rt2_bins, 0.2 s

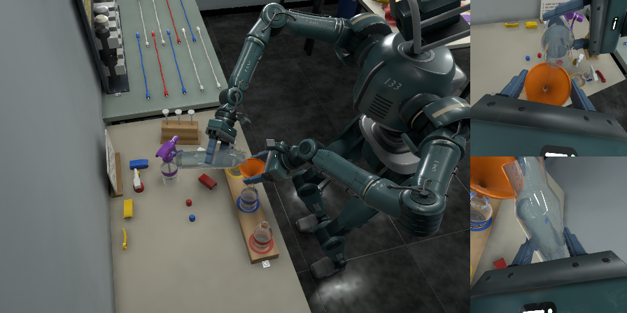R 626 28 229, 45 72 -53, 54 25 80, 55. L 522 83 228, 63 -38 -67, -52 -85 0, 79. Base. Camera 785 681 1087, -21 -60 -78, -96 28 4

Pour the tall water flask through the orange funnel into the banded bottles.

0 128 128 116 125 122 128 140 129 127 112 128 128 128 85 128 128 128
